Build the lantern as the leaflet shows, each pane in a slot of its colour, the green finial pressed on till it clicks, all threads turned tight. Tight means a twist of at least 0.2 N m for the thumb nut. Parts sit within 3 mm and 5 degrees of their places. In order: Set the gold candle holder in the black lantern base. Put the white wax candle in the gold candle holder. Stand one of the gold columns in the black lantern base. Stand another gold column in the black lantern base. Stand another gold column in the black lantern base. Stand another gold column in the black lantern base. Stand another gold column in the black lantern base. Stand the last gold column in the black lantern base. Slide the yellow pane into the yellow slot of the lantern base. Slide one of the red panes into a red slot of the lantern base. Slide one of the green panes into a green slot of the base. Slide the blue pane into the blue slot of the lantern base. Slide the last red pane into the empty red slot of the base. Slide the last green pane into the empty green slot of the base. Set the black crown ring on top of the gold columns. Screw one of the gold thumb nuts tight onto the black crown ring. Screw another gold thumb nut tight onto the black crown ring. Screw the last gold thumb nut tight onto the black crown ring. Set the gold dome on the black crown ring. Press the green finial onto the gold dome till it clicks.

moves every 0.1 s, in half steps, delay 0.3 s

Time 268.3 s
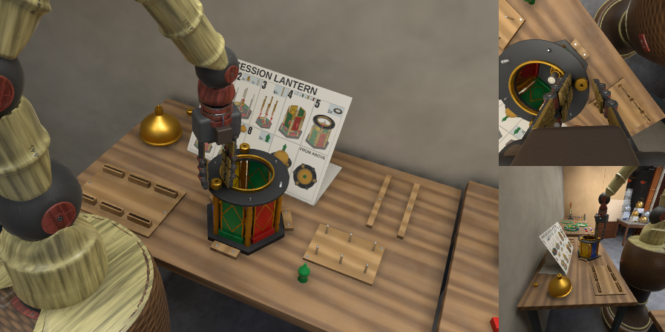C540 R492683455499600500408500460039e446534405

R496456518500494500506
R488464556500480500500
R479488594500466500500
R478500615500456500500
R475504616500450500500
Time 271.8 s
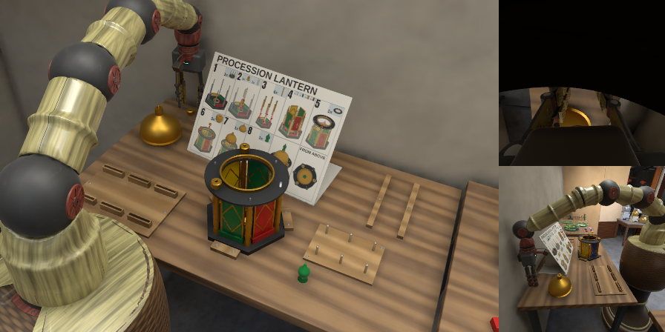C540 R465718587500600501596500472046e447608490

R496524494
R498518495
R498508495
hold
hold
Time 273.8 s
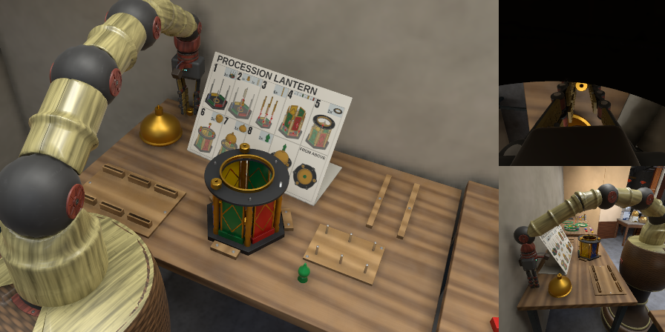C540 R464724586500600500596500471023e446612491

hold
R500494496
hold
R502494496
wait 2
R500474496
R500448496
R499414497
R500396496
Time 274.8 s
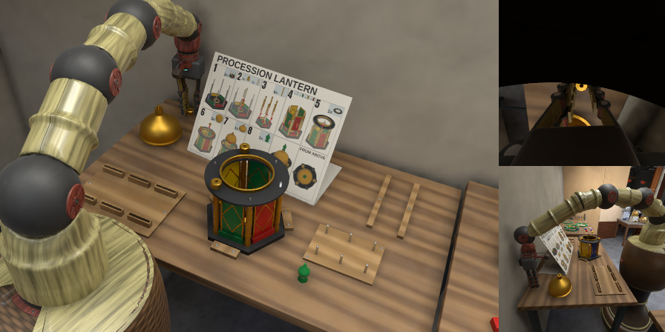C540 R465723586500600500596500471023e446612491

R500382496
R500378496
R503374495499496502500
R505376489499488502500
R516388465500478500500
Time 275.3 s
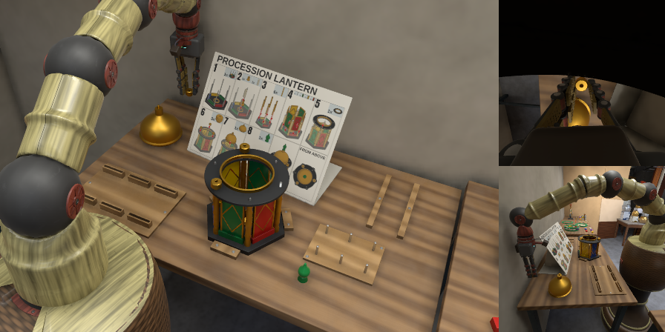C540 R465705586500600501596500471023e446597487

R529402441498468499500
R544430414497460501500
R551462398497454501500
R555488391500450500500
R555498391498446499500
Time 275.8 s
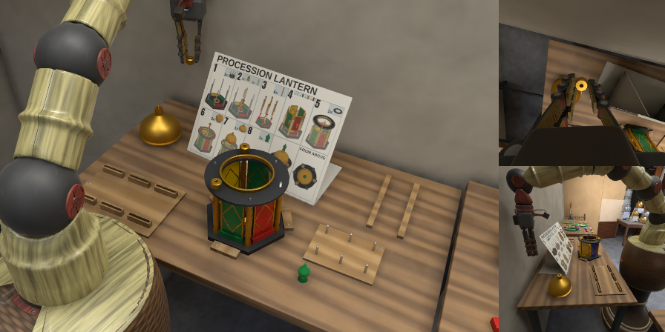C540 R468672580500600501599500486023e446578477

R555504391498442499500
R555504391498440499500
R555504389498438499500
R555504389498438499500
R555504391498436499500
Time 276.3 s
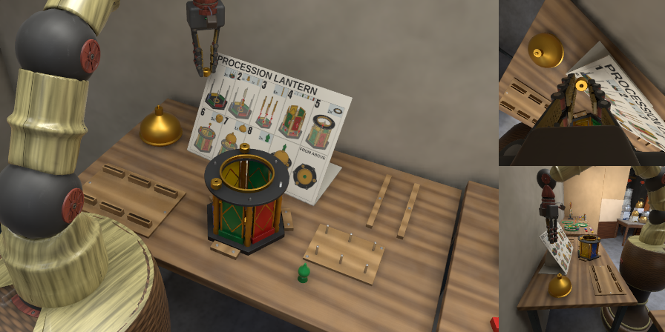C540 R482668551500600501594500534023e451558458

R556504392498436499500
R556504392498436499500
R555504391498436499500
R555506391498438499500
R555504391498440499500
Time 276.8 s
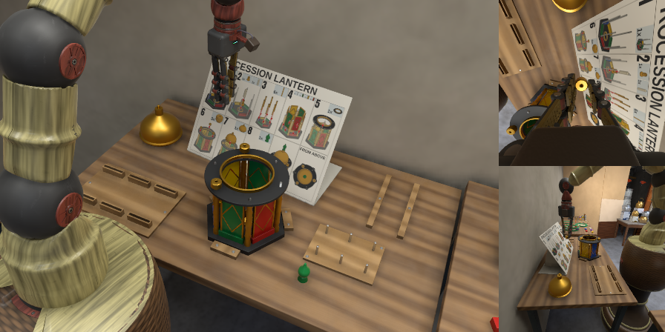C540 R495670525500600501563499578023e456548441

R555504391498442499500
R556504392498446499500
R556506392500450500500
R556506392500452500500
R556506393499458497500
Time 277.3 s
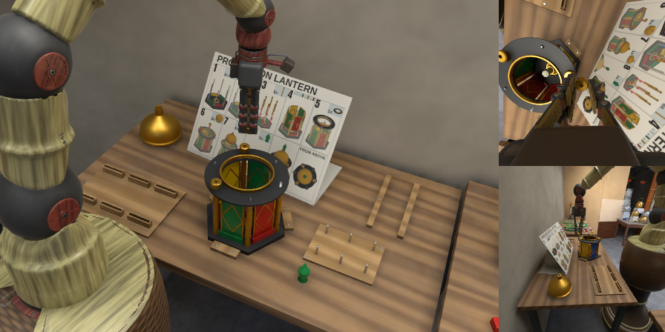C540 R511673492500600501505499600023e459542425

R550508400499466497500
R536512426498476499500
R523516455498486499500
R511510481
hold
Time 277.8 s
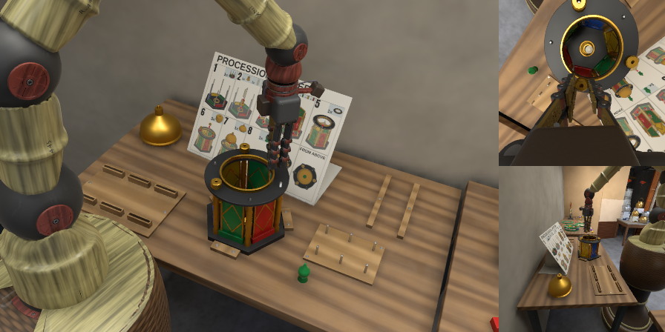C540 R526675464500600502464498593023e463539413

hold
hold
hold
hold
R500498500
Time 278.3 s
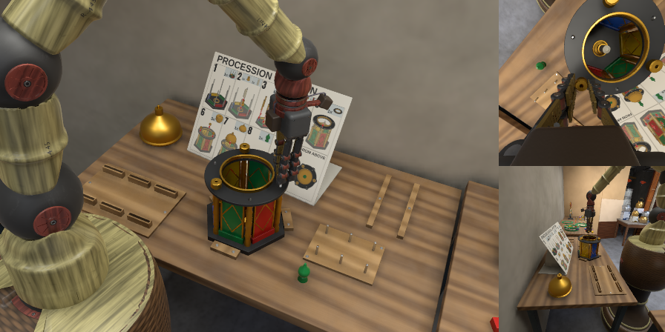C540 R529678458500600501458499591023e465540411

R499498502
hold
hold
hold
R496498498
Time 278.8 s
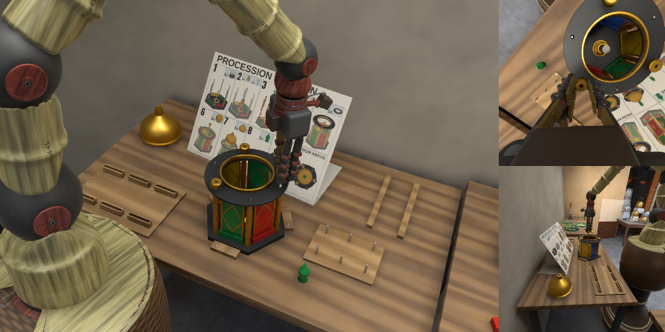C540 R529678458500600501458499591023e465540412

R496502500
R497504501
R498506499
R498506499
R498506499
R498506499
R498510499
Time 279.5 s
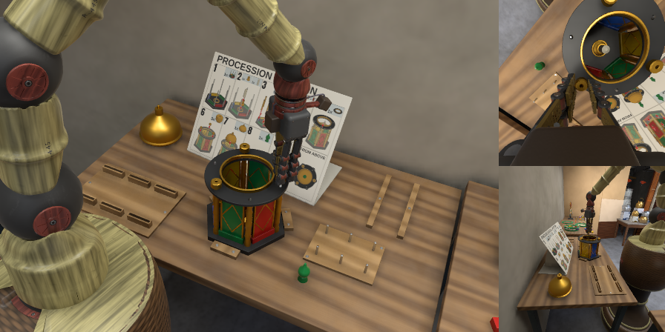C540 R529679459500600501458499591023e465541412

R498510499
R498502499
R498496499
hold
hold
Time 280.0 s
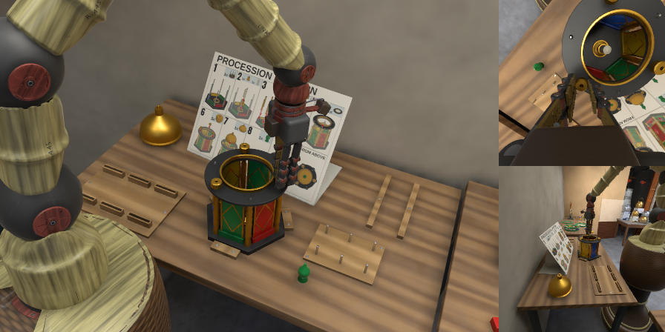C540 R529682458500600501458499591023e467542413

hold
hold
hold
hold
R498496499500546500500
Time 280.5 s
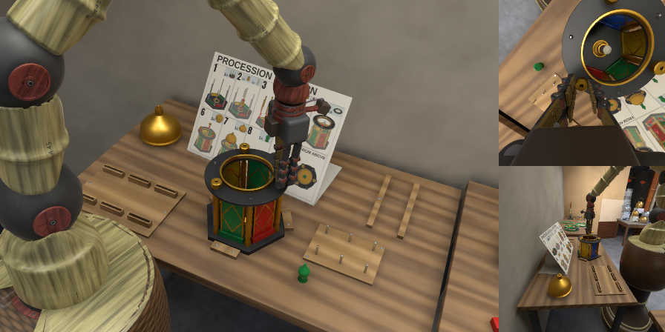C540 R529682458500600501458499591023e466542413

R498496499500592500500
R498496499499608502500
R498498499499610502500
R497498501499612502500
R497498501499612502500
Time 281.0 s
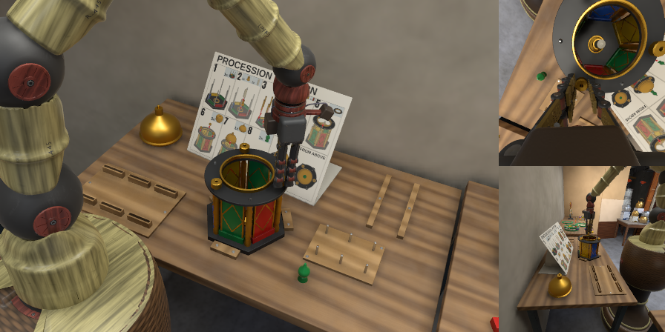C540 R529682458500600501491499600023e466542413

R496498500499610502500
R496498500499610502500
R496498500499610502500
R496498500499610502500
R497498501501612503500
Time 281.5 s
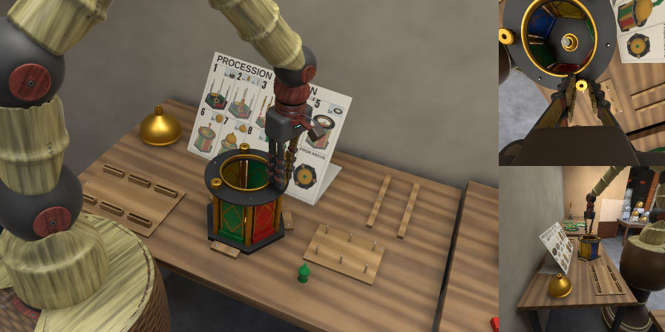C540 R529682458500600501581499558023e467542413

R497498501501612503500
R497498503501610503500
R497498503502610501500
R497498503502612501500
R497498503502612501500
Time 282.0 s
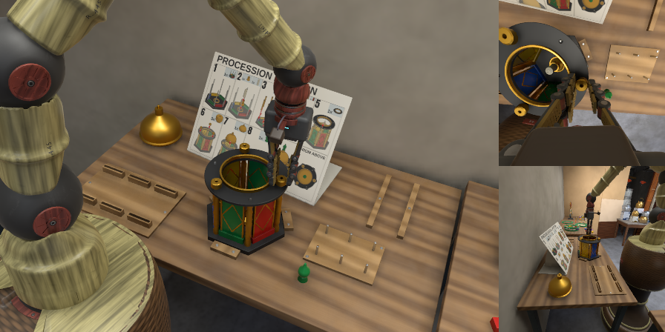C540 R529682458500600501591500459023e467542413

R497498503502610501500
R497498503502610501500
R497498503502612501500
R498498504502612501500
R498498504502610501500
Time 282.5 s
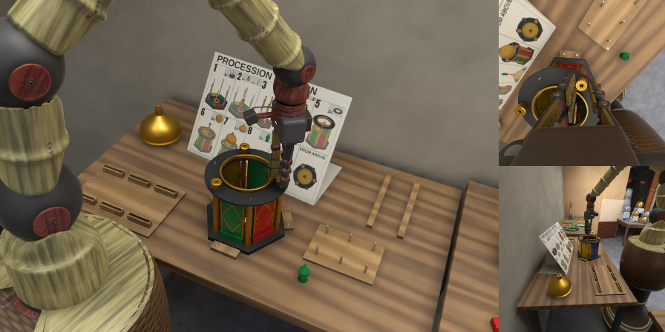C540 R529682458500600500510500401023e467542413

R499498502500610500500
R499498502500610500500
R499498502500612500500
R499498502500612500500
R499498502500610500513
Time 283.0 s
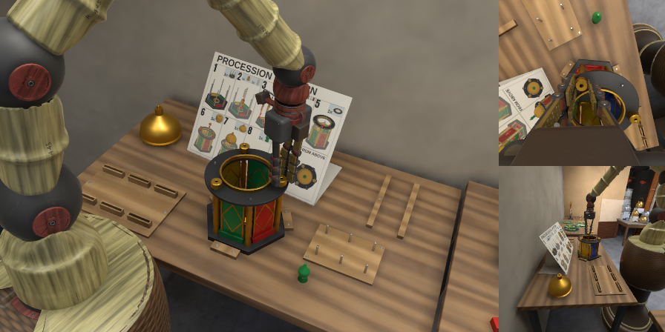C540 R529682458500600500419500441023e467542413

R499498502500610500500
R499498502500604500500
R500498500500564500500
R498498499500522500500
hold
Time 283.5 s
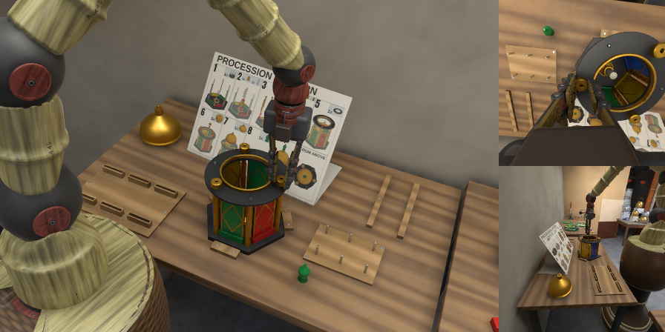C540 R529682458500600500405500530023e467542413

hold
R498496499501500498500
R498498499
hold
hold
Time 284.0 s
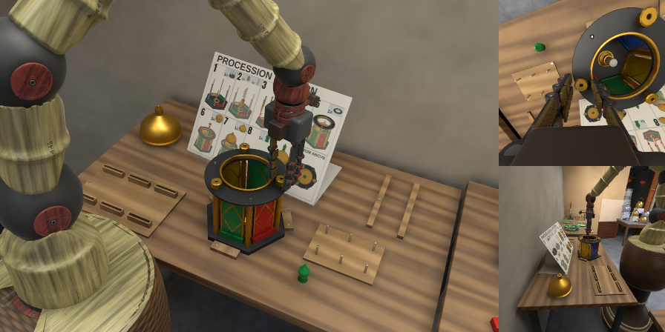C540 R529682459500600500424500565036e467542413

hold
R499496497500450500500
R499496497500400500500
R498496499500382500500
R498498499500382500500
